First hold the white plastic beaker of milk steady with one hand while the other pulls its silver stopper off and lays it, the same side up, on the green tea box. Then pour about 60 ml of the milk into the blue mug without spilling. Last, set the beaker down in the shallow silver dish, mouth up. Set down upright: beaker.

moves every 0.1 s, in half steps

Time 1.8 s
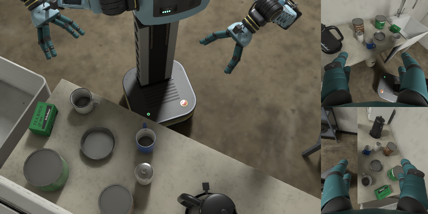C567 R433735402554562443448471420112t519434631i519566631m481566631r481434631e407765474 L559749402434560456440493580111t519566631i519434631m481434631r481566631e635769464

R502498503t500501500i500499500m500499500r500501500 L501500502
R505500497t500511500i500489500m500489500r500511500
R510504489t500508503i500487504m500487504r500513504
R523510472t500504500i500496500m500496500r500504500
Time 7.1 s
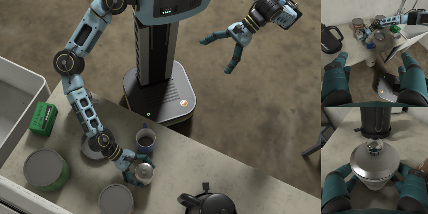C567 R498827315575551457450500413064t519461631i519541631m481541631r481459631e429770404 L559749402434561456440493580111t519566631i519434631m481434631r481566631e635769464

Rt500505500i500495500m500495500r500505500
Rt500505500i500495500m500495500r500505500
Rt500500501i500495500m500495500r500505500
Ri500499500m500500501r500505500
Rt500502500i500497500m500497500r500503500
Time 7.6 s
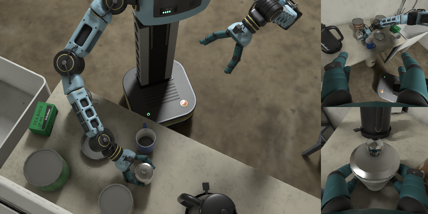C567 R498827315575551457450500413058t519464631i519538631m481539631r481462631e429770404 L559749402434561456440493580111t519566631i519434631m481434631r481566631e635769464

Rt500507499i500492499m500491499r500508499
Rt500510498i500486498m500486498r500514498
Rt500510498i500485498m500485498r500515498
hold
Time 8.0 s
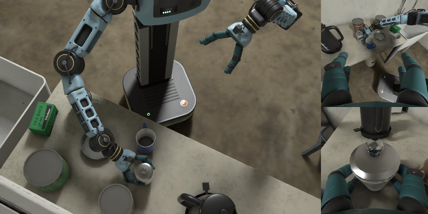C567 R498827315574551457450500413054t519466631i519536631m481537631r481464631e429770404 L559749402434561456440493580111t519566631i519434631m481434631r481566631e635769464

Rt500508499
hold
Lt500494500i500506500m500506500r500494500
R498490501 Lt500492501i500507502m500507502r500493502
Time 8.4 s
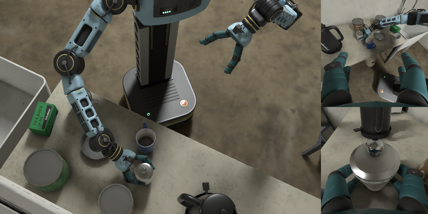C567 R498827315574551457450500413053t519466631i519535631m481537631r481465631e429770404 L559749402434561456440493580111t519565631i519435631m481435631r481565631e635769464

R501478502 Lt500487504i500520505m500520505r500480505
R513456502 Lt500496500i500504500m500504500r500496500
R534440505
R564432508
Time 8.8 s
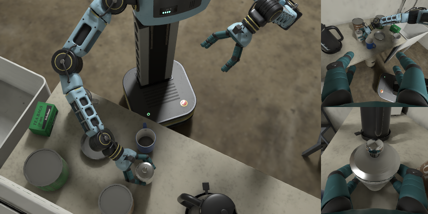C567 R500822315574551457450500414053t519466631i519535631m481537631r481465631e427767404 L558749402434561456440493580095t519556632i519445633m481445633r481555633e635769464

R594434512 Lt500499499i500499498m500499498r500501498
R618444519498502501500
R625456526 Lt500488501i500519502m500519502r500481502
R615474537500504500500 Lt500499500i500502500m500502500r500498500
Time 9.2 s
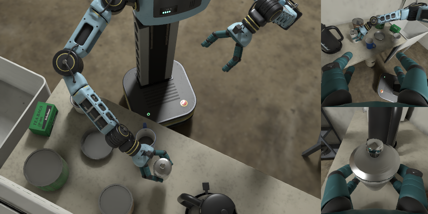C567 R518813317574551456449499414053t519466631i519535631m481537631r481465631e431761398 L559749402434561456440493580091t519554632i519446632m481446632r481554632e635769464

R597492546e540450461 Lt500490500i500515501m500515501r500485501
R582504553e538456467 Lt500505499i500493498m500493498r500507498
R573516561e528498485
R567524567500502500500e520544502 Lt500507499
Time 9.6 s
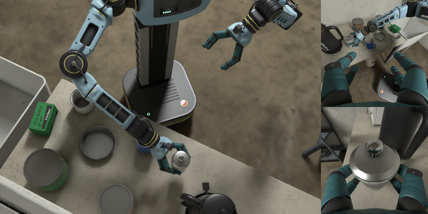C567 R533813324573551455448500415053t519466631i519535631m481537631r481465631e437755393 L559749402434561456440493580085t519552632i519450632m481450632r481550632e635769464

R561532568e515578517
R555540562499504498500e518584522
R547548553
R533550538
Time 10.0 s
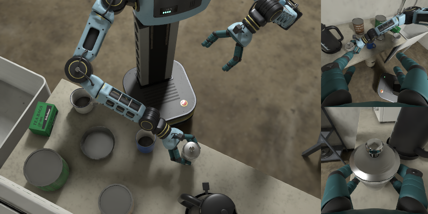C567 R542819334573551454447500415053t519466631i519535631m481537631r481465631e440768396 L559749402434561456440493580093t519555631i519446631m481446631r481554631e635769464

R519546523 L498500501
R507536512 L500508496
R501524506t500505500i500491499m500491499r500509499 L498518489
Rt500501500i500498500m500497500r500503500 L500536477
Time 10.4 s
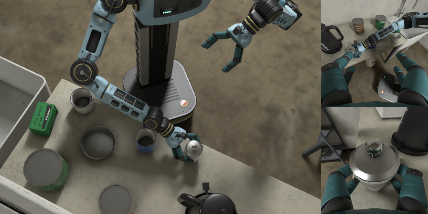C567 R546826337573551454447500415053t519466631i519535631m481537631r481465631e442774398 L559749401434561456440493580093t519555631i519445631m481445631r481555631e635769464

Rt500499500i500501500m500501500r500499500 L501552464
R499500503t500497500i500504500m500504500r500497500 L503574449
Rt500494500i500505500m500505500r500495500 L505590436498498501500
Rt500484500i500515500m500515500r500485500 L505602429495496503500
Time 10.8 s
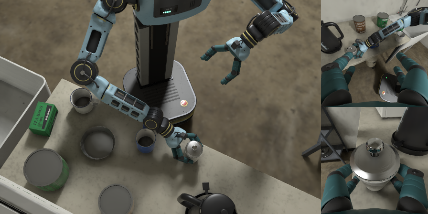C567 R546827337573551454447500415060t519463631i519539631m481540631r481462631e442774398 L559761393433560456441493580093t519555631i519445631m481445631r481555631e633774465

R498498504t500486500i500513500m500512500r500487500 L506608426490492506500
R494492506t500491500i500509500m500508500r500491500 L504610427485490509500
R489484509m500502500 L504610427481486512500
R482468513 L502610428480484513500
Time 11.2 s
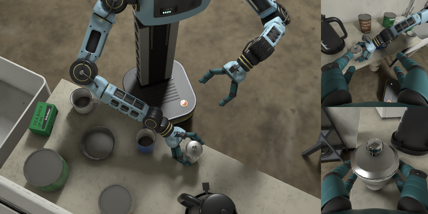C567 R545826338573551454446500416084t519450631i519550631m481551631r481450631e441774399 L560779380432554450438495578093t519555631i519445631m481445631r481555631e628783469

R474450519 L502612428480484513500
R467428523500498500500 L501612426480484513500e446554512
R465410524499496498500t500507500i500493500m500493500r500507500 L501612426480484513500e441552504
R473396517498492497500t500512500i500488500m500489500r500512500 L501610429480486513500e437548497
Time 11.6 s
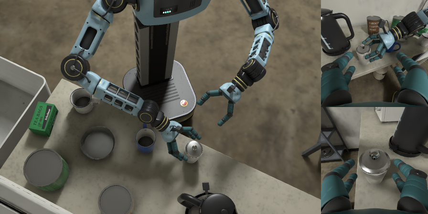C567 R540816341573551454447500415082t519451631i519549631m481550631r481451631e434768400 L560797367433542439432498573093t519555631i519445631m481445631r481555631e621791471

R481394512498488497500t500512500i500488500m500489500 L500608432481486512500
R493402504498488497500t500512500i500488500m500489500r500512500 L500596439486488508500
R498418501498490497500t500511500i500488500m500489500r500512500 L499580449491490505500
R503440501t500505500i500495500m500489500r500506500 L500556465495494503500
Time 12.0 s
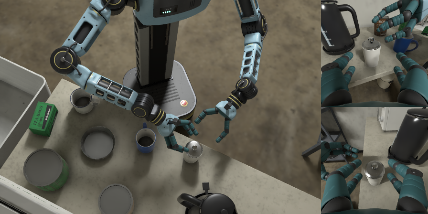C567 R538800342576549458452499412053t519466631i519535631m481537631r481464631e428758399 L560814355434533432428500570093t519555631i519445631m481445631r481555631e611797468

R503460501t500505500i500495500m500495500r500505500 L501536478
R502478503t500501500i500499500r500501500 L501518490
Rt500504499i500494499m500496499r500506499
Rt500501500i500499500m500499500r500501500
